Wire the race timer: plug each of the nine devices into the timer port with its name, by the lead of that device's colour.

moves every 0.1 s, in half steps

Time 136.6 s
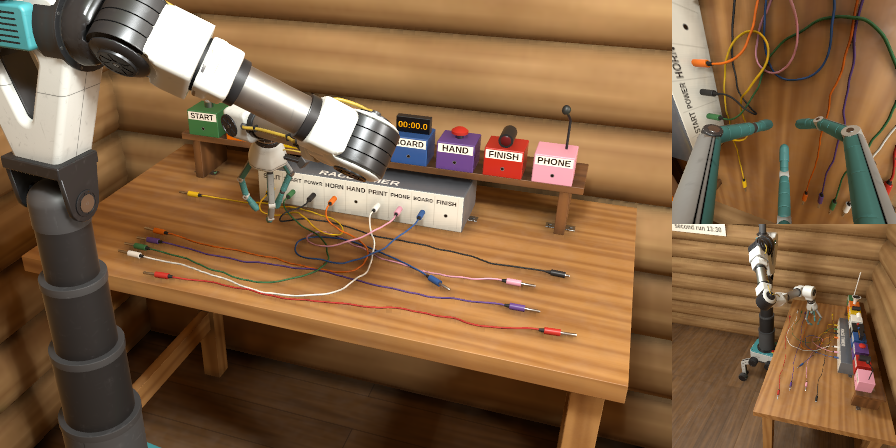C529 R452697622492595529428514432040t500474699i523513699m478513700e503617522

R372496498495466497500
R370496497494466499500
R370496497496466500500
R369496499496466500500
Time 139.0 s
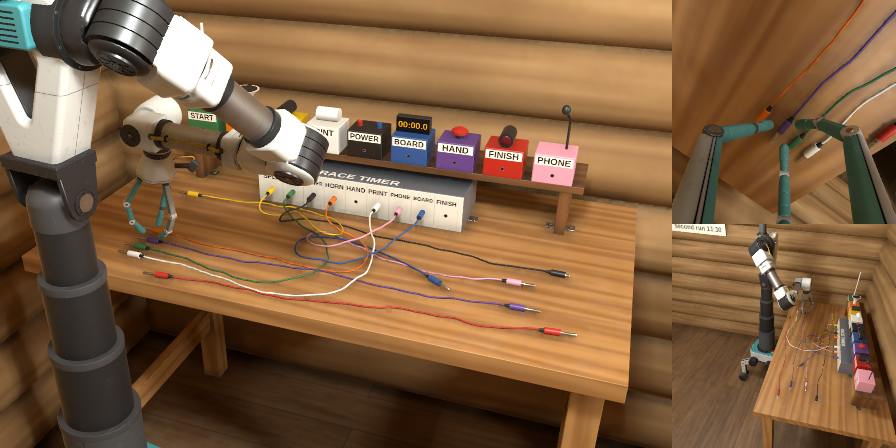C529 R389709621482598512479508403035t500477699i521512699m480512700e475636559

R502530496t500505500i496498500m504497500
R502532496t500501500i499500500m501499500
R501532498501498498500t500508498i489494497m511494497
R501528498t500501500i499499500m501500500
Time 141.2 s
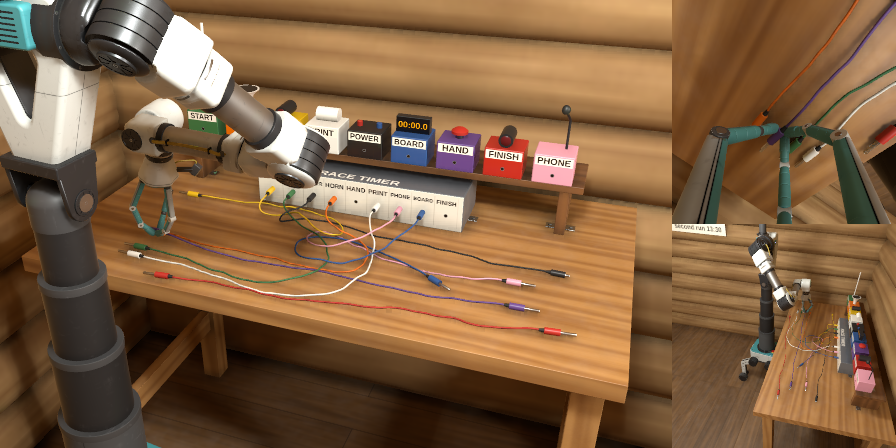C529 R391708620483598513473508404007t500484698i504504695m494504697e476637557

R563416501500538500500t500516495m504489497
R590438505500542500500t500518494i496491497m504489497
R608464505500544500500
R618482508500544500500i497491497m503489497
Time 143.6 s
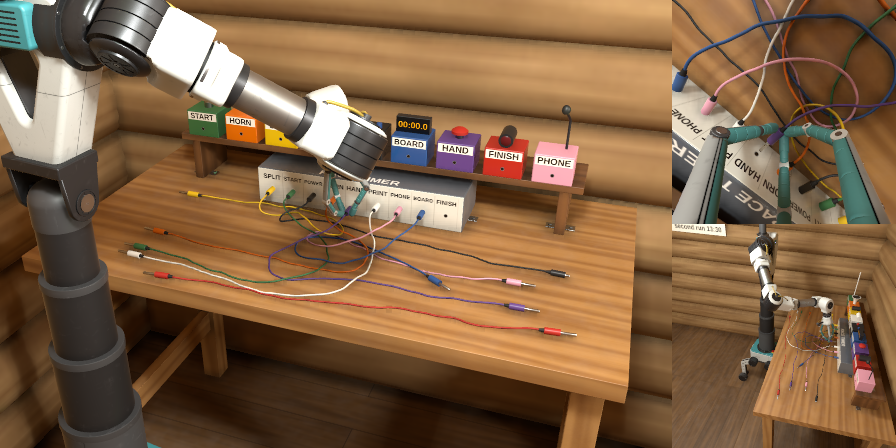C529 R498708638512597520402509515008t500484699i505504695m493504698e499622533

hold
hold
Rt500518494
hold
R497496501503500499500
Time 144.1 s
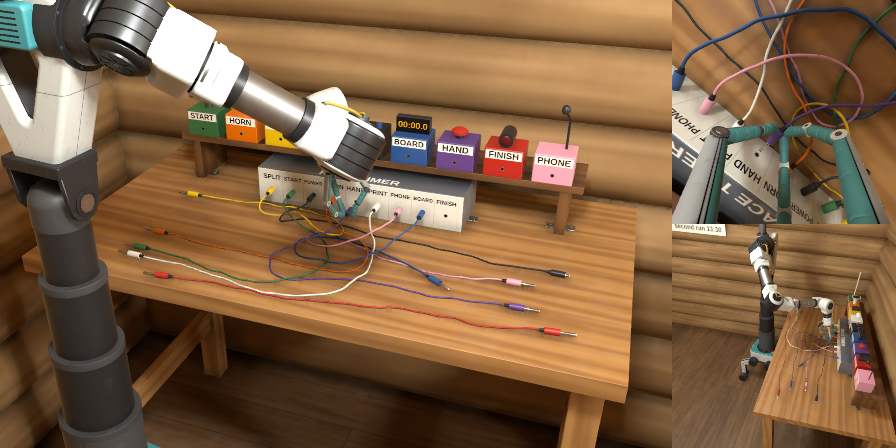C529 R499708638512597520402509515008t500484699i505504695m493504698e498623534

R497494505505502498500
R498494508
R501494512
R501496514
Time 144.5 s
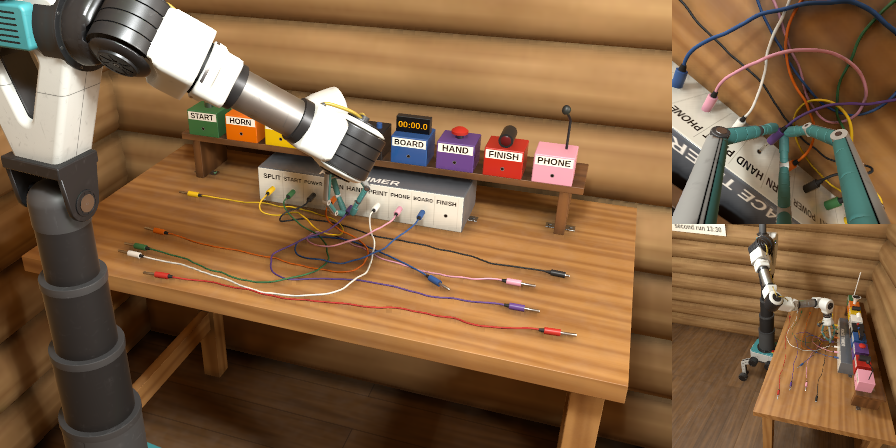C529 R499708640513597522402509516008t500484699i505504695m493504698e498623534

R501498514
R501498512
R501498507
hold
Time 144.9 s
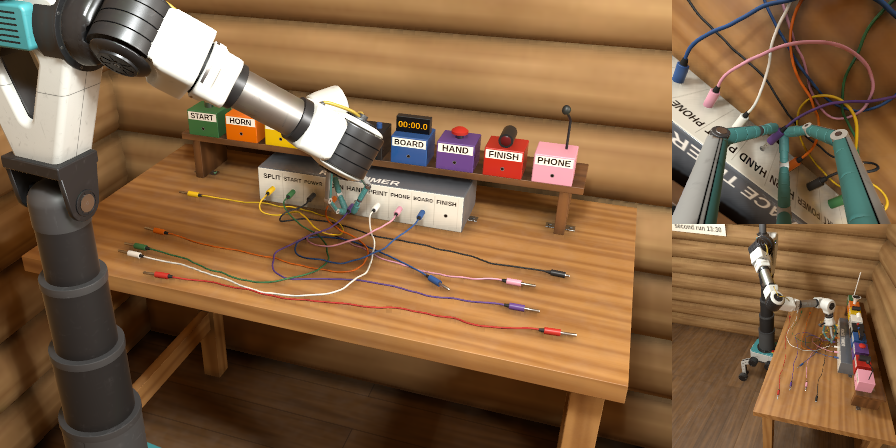C529 R500708642513597522402509516008t500484699i505504695m493504698e498623536

hold
hold
R500496504t501522492i495487496m505487496
R501496512t501531487i484481489m517480490
R501496516t501533485i481479487m519479488
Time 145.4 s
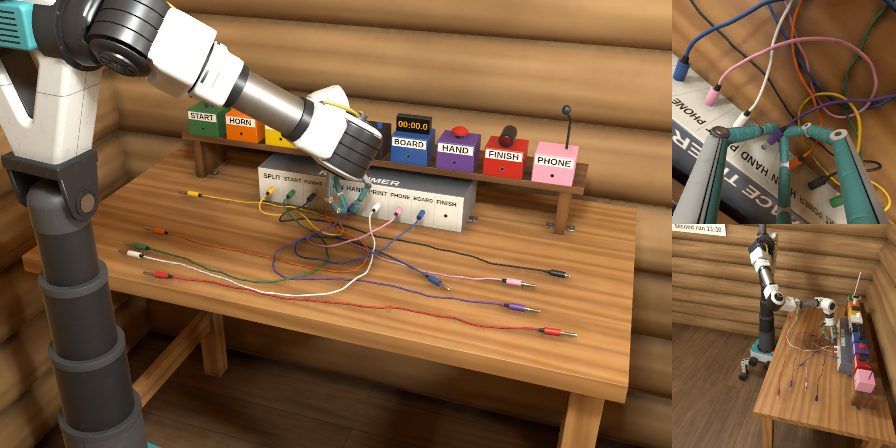C529 R500708643513597522402509516006t500485698i504504695m494504697e497623537

R500496518
R500494521503500499500t501537482i477476484m522476485
R500494522t501541480i473474481m526474482
R500492522505500498500t501542479i469472477m530471479
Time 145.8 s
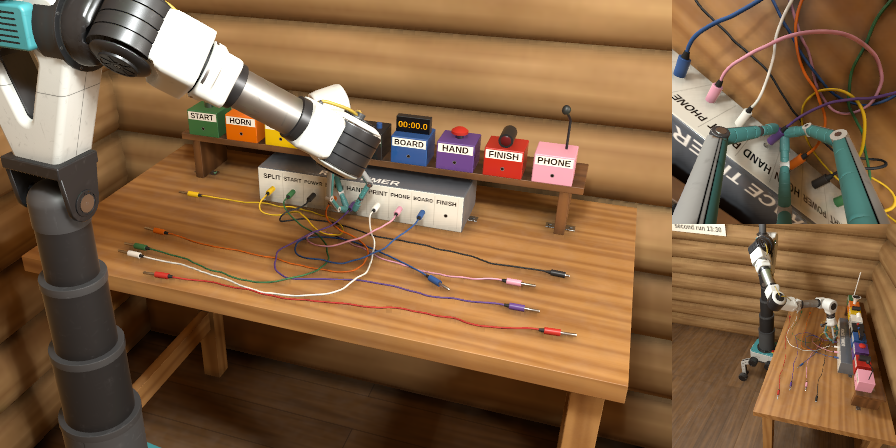C529 R501708645513597522402509517005t500485698i504504695m495504697e497623539

R500492525t501540480i469471477
R501492528508500497500m528471480
R502492530508498497500
R501492528
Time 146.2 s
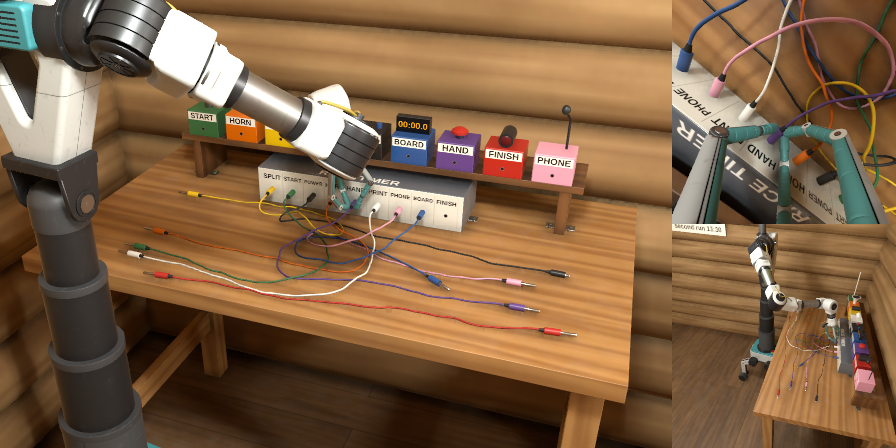C529 R502708648514596524402510517005t500484698i504503694m495503697e496624540

R499492527505498498500
Rt501541480i470472478m526472481
Rt500540481i463479477m539476473
R499492524
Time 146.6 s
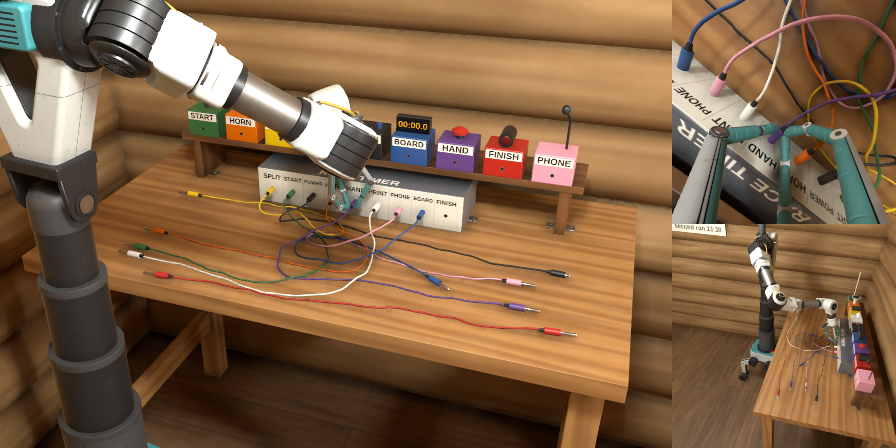C529 R502708648515596525402510518005t500485698i505504694m497504696e496624541

hold
hold
R497494514507496499500
R495496504510492498500
R496498495516488495500
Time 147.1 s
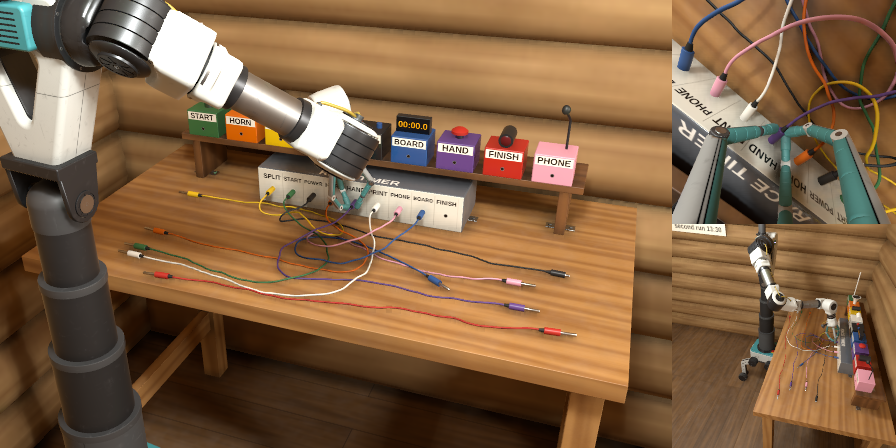C529 R502708648514595527402510517005t500485697i504504694m497505696e496624539

R493500487522486493500t500530487i472482484m530480481
R493500487517488493500t500510497i490493496m511493495
Rt500499500i501500501m501500500
Rt500499500i503500501m501501500
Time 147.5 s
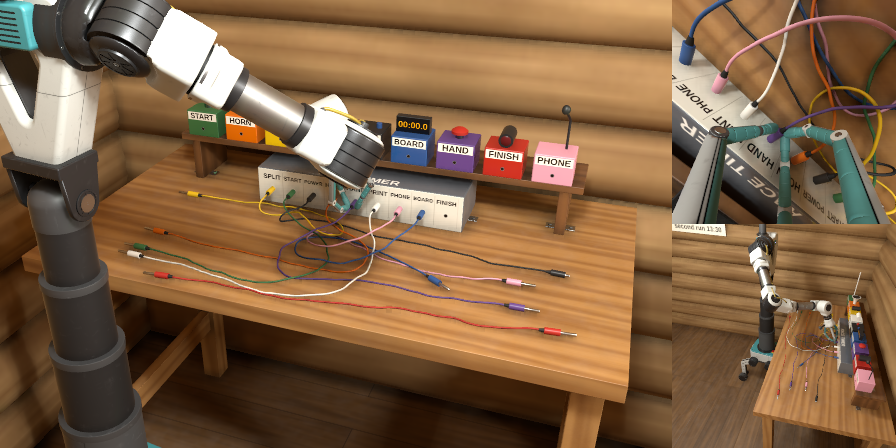C529 R502708647516592537401512512007t500483698i503504695m494505697e498624531

Rt500499499i503501500m500501499
Rt500499499i503501500m500501499
Rt500496500i506503501m495503500
Rt500494501i511505503m489505502
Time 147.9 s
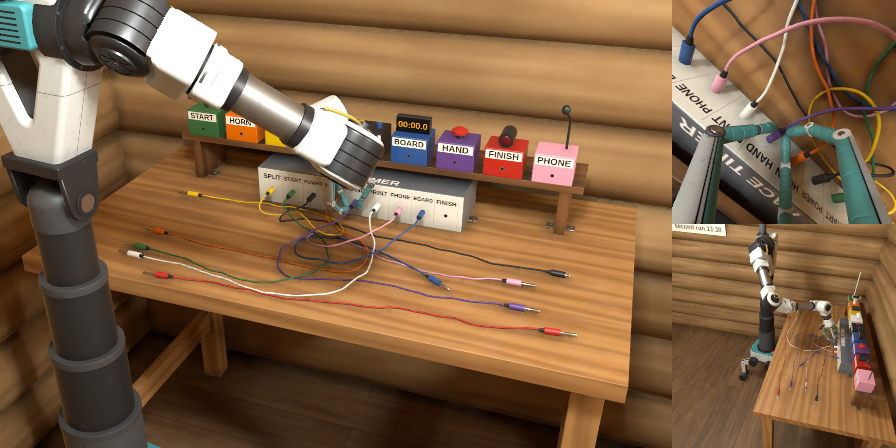C529 R501708647516592537401512511014t500480698i508506695m493507697e498624531

Ri510504503m489504502
Rt500499501i507503502m492502501
Rt500502501i503501502m496501501
Rt500502501i502501501
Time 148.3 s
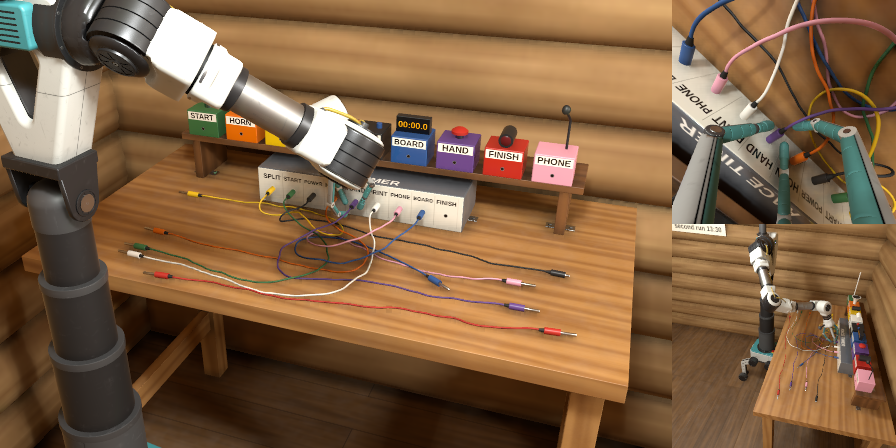C529 R501708647516592537401512511032t500477699i519511699m481511699e498624531

hold
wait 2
R492484489t500496500i504502500m496502500
R487472477500498500500
R473460461500492500500
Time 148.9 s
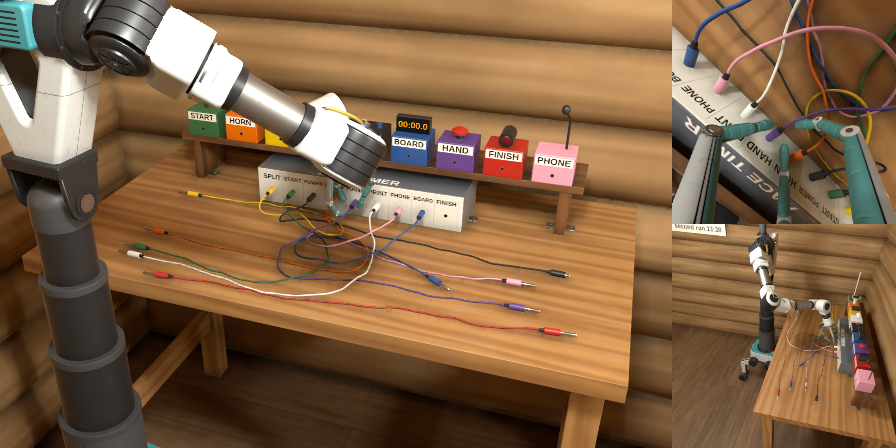C529 R500706645515592537401512510040t500474700i523513699m477513699e499624529

R459456449498484499500
R440458439496472498500
R420464433495464497500
R406476430494458499500
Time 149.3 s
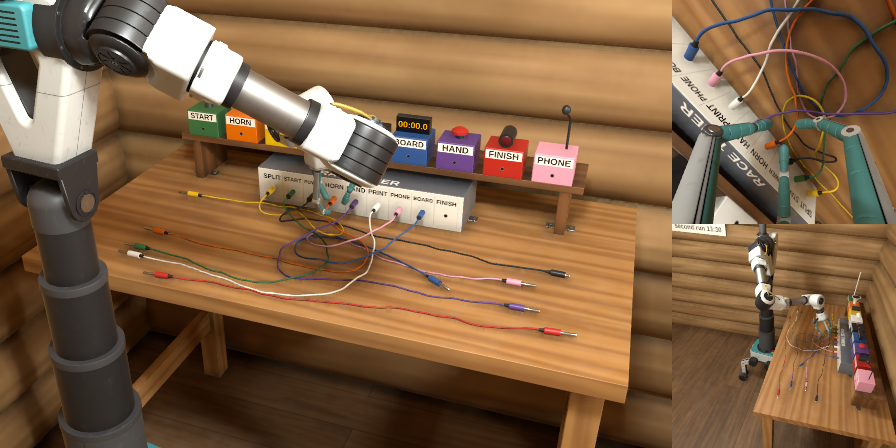C529 R489699634510592537401514493041t500474700i523513699m477514699e502619520

R398486433494456499500
R394492435494454499500
R393494437492454498500
R393496437492456498500
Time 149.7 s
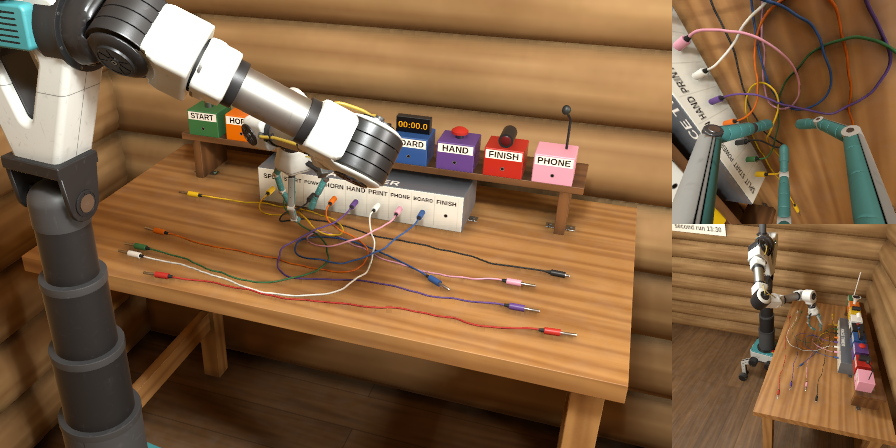C529 R470698622502594535407514466041t500474700i523513699m477514699e504616514

R391496436492456498500
R391496436494456499500
R391496436495456497500
R393496437495456497500
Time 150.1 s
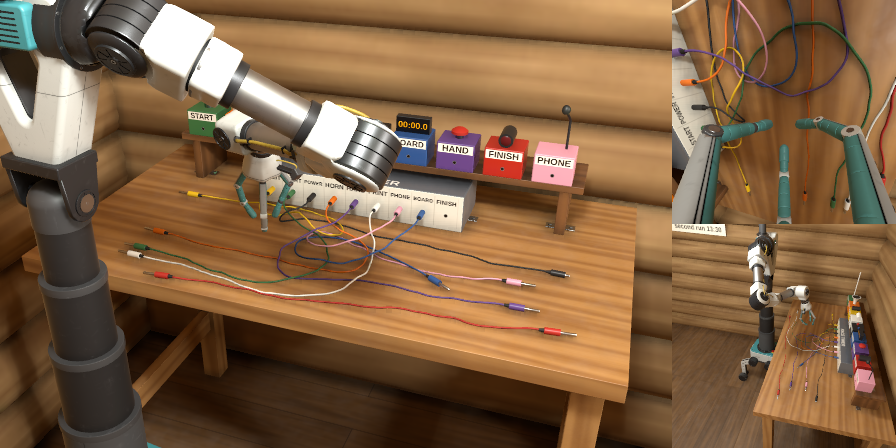C529 R451698611494595531420514442041t500474700i523513699m477514699e503617512

R390496438492454498500
R392494439492454498500
R390496438492454498500
R390496438494456499500
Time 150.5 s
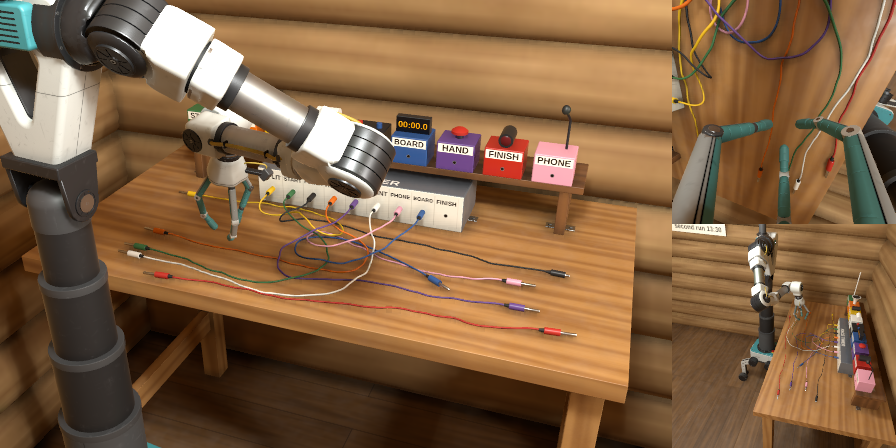C529 R432697600488596524439512422041t500474700i523513699m477514699e501620515

R390498438494456499500
R392504439495456497500
R396514441493456496500
R406528446495460497500
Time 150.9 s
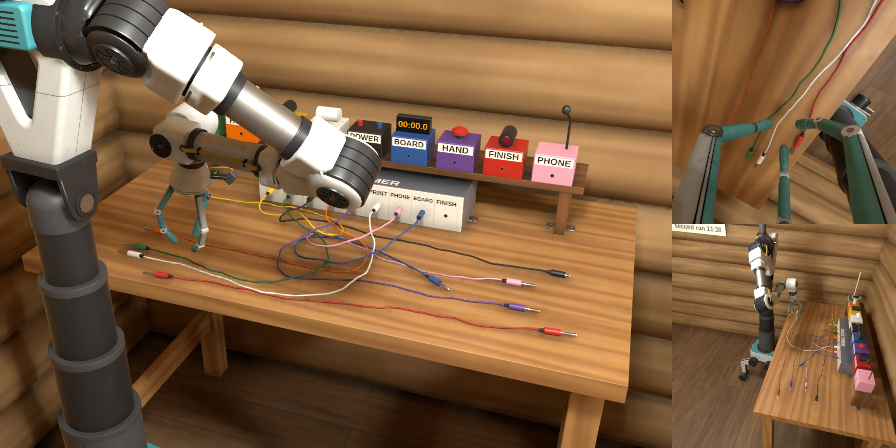C529 R413699589484597517463510408041t500474700i523513699m477514699e496628520

R421540456494464499500
R441548467496472500500
R459544479496482498500
R479530489498490499500
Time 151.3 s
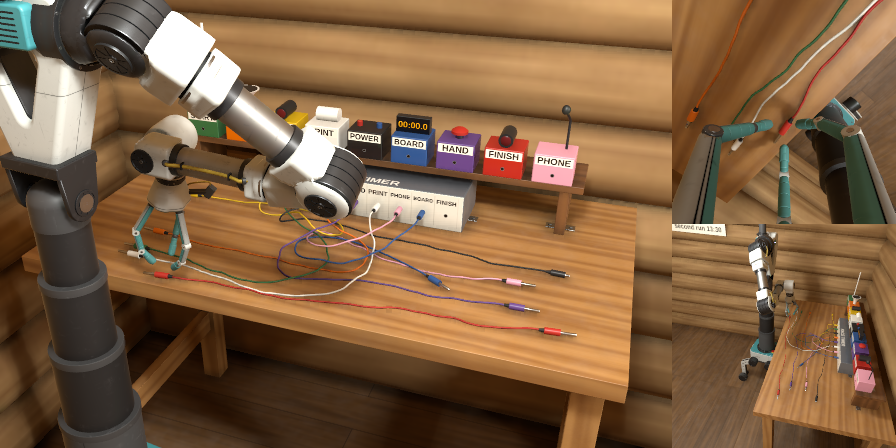C529 R403707583482598512478508403041t500474700i523513699m477514699e491634523

R489514494
hold
hold
hold
R498508499500496500500t500505500i496498500m504498500
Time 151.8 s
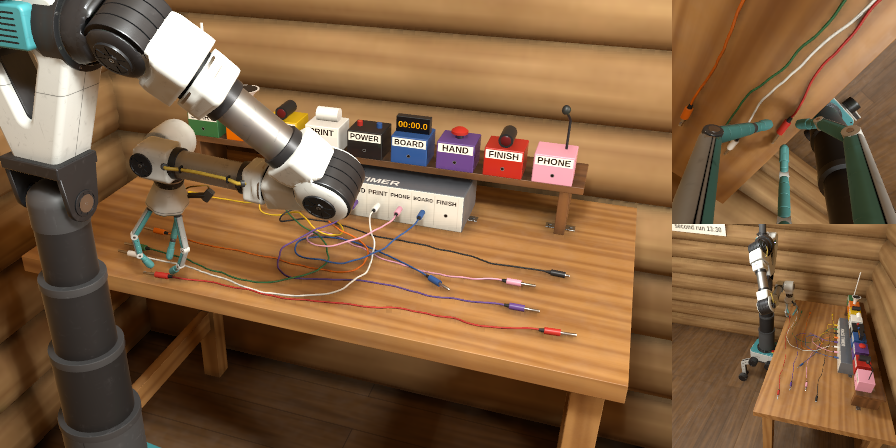C529 R403708583482598512479508403041t500474700i523513699m477514699e490635524

R498518499500492500500
R499528497501488498500t500505500i496498500m504498500
R499532497501486498500t500501500i499499500m501499500
R496532498500488500500t500509497i489494497m510494497
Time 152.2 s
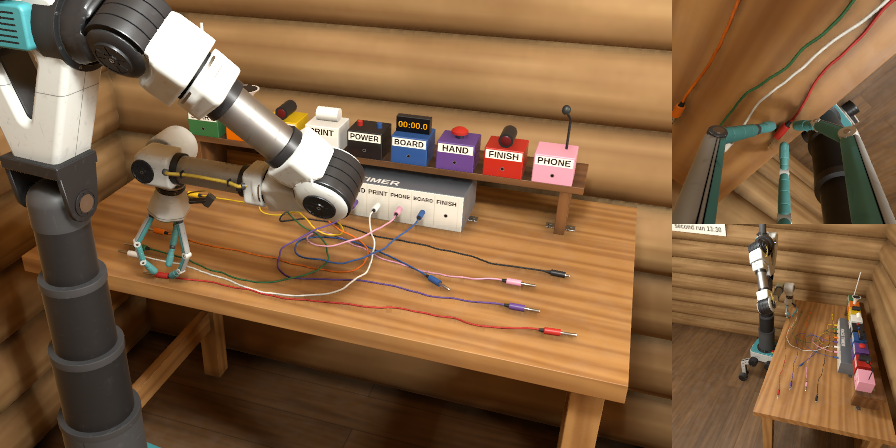C529 R403712582482598511485508401030t500479700i519511699m481511699e490635524

R496530498t500501500i499499500m501499500
R496522498t500506498i493496498m507496498
R498518499t500497502i504502502m497502502
Rt500500501i503502503m500500501
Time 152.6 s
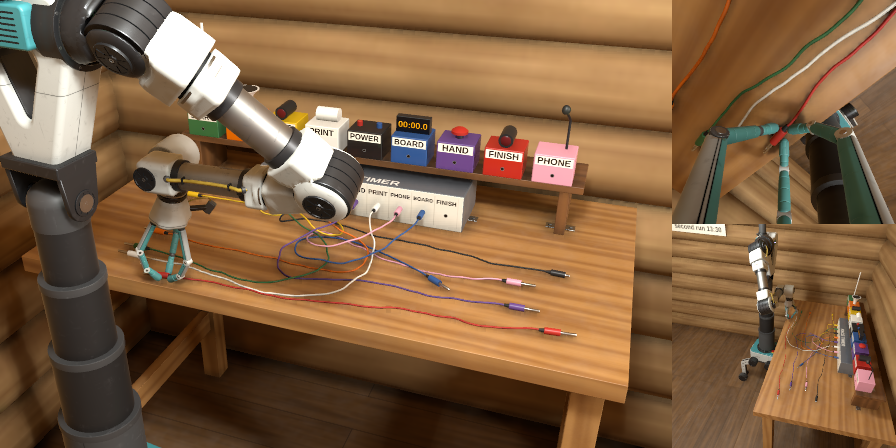C529 R403716582481598510488508401016t500484698i510506695m487508698e490635524

Rt500497501i508504504m501499501
R496512498500500500500m503498500
Rm504498500
Rm504498500
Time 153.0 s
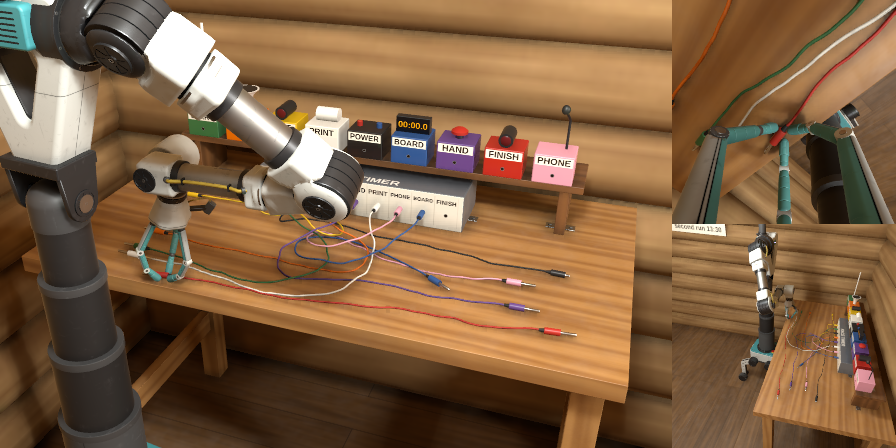C529 R402716582481598511488508401017t500483699i510506695m486508699e490635524

Rm504498500
Rm504498500
hold
Rm504497500
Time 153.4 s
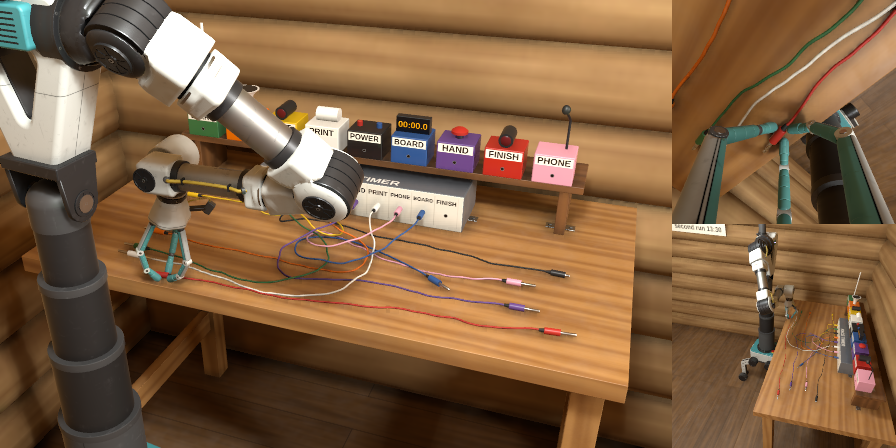C529 R402716582481598510488508401018t500482699i511506696m487507699e490635524

hold
Rm504497500
hold
Rt500505499i499501502m508496498
Rt500518494i484492495m523487490
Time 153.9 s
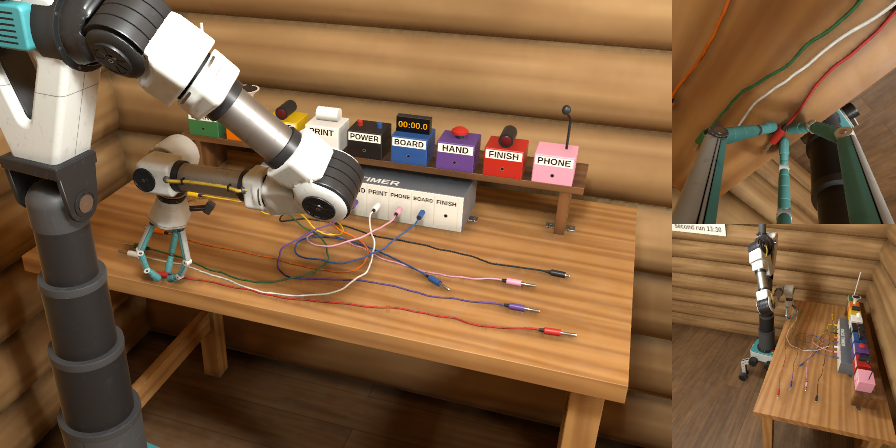C529 R402716582480598510488508401017t500482699i511505696m488507699e490635524

Rt500529488i471484487m536480480
Rt500530487i471482484m535479480
Ri473481485m529478483
Rm527478484
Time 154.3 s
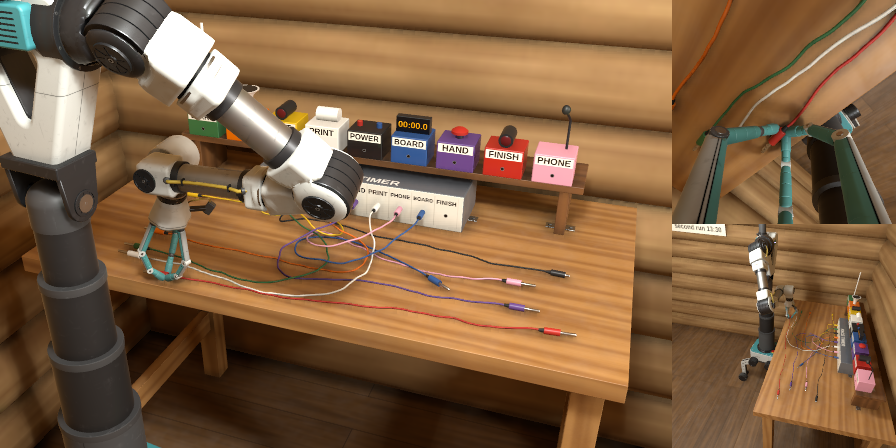C529 R402716583480597511488509401006t500485697i505505695m496505696e490635524

Ri474480485
hold
Rm526477484
hold
R501508498t500526490i477480486m524477486
R503496504t500524491i480481488m520479488
R507480513498504499500t500522492i482483490m517480490
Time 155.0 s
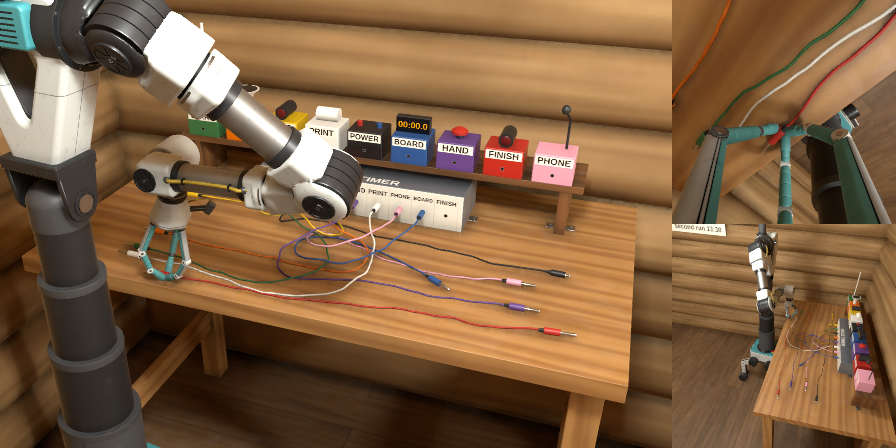C529 R403716583481598510488508401006t500485698i506504695m496505697e490635524

R511458526501508498500t500521493i484484491m516481491
R515436535500514500500t500514496i493489496m506487496
R532422542500522500500t500513496i495490497m504488497
R552418548500530500500t500514495m504489497
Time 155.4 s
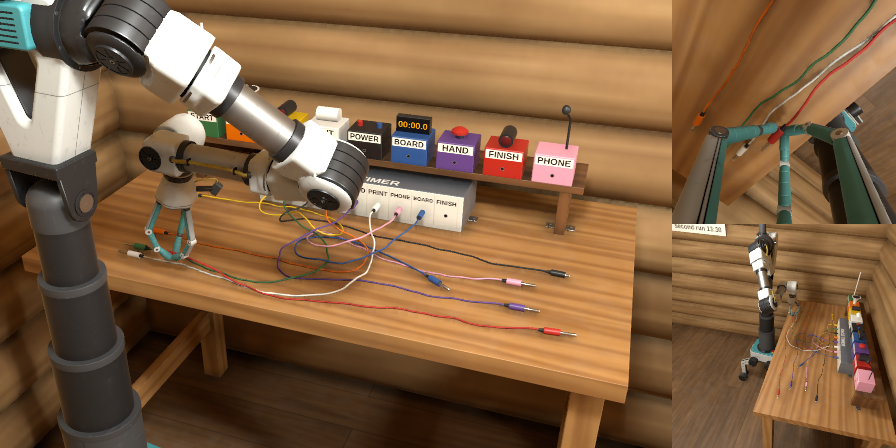C529 R407705589482598512478508403008t500483699i507503695m495504697e492632526

R579430544500534500500t500517494i495491497m503489497
R600448534500536500500
R616470525500536500500
R622484517500536500500i496491496m502489497
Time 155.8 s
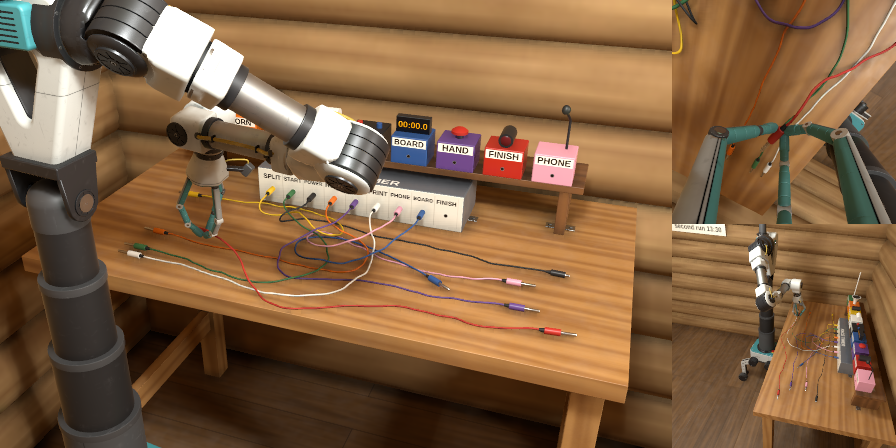C529 R425697596485598516458508410008t500483698i507503696m495504697e500623522

R624492513501538498500i496491497m502489498
R624496513501538498500
R624498513501536498500
R625498511501536498500
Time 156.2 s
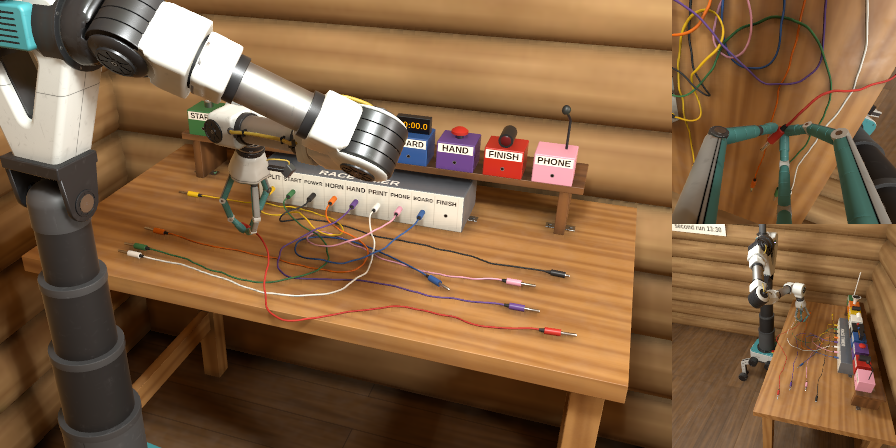C529 R448697598489598519439509422008t500483698i507503695m494504698e506612511

R627496512501536498500
R625496511503536499500
R625496511502536501500
R625496511500538500500
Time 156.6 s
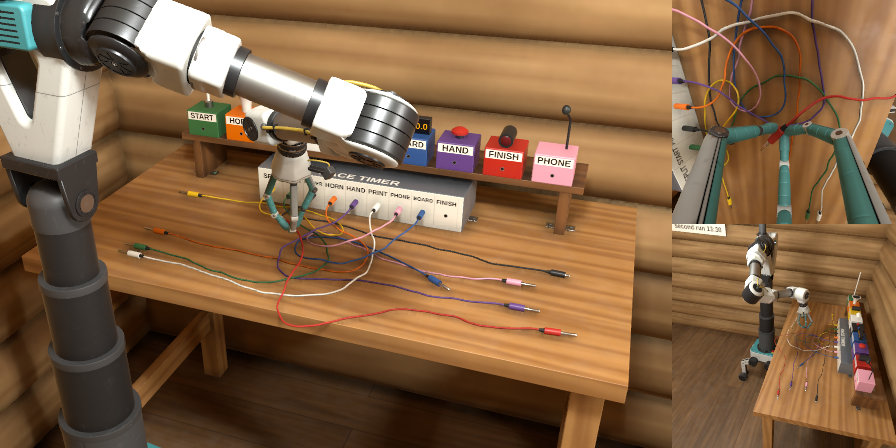C529 R471696600493597522423509437008t500483698i507503695m494504698e509603504

R626496514500538500500
R624496513501536498500
R624496513501536498500
R625496511501536498500
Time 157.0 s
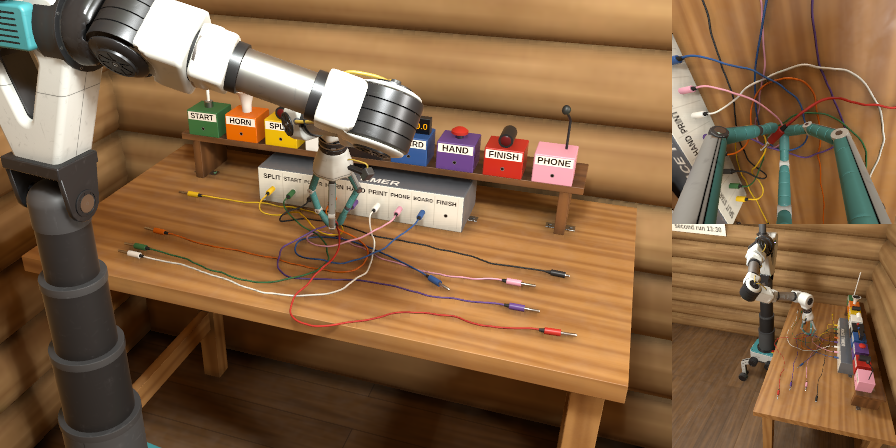C529 R494696603498597523410509456008t500483698i507503695m494504698e510598501

R626496514501536498500
R626496514501536498500
R624496513501536498500
R622496512500538500500
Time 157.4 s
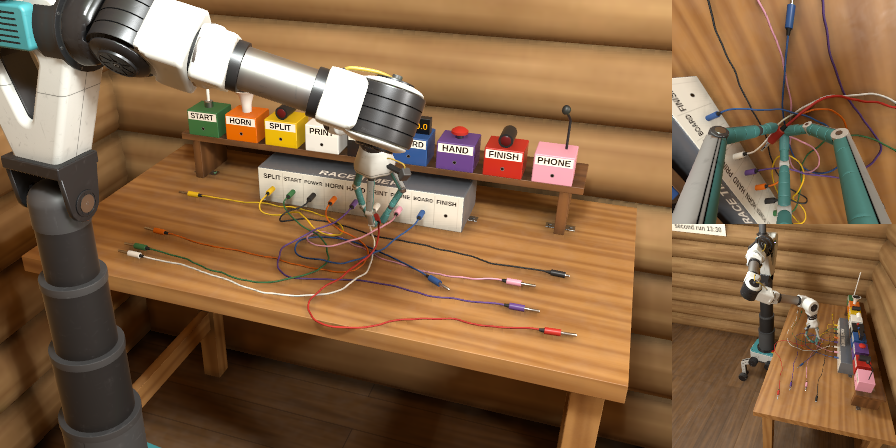C529 R518696605503597523403509477008t500483698i507503695m494504698e511597501

R623498515500538500500
R624500518501538498500
R617514527501536498500
R603528536501534498500t501518494i495490497m502488497
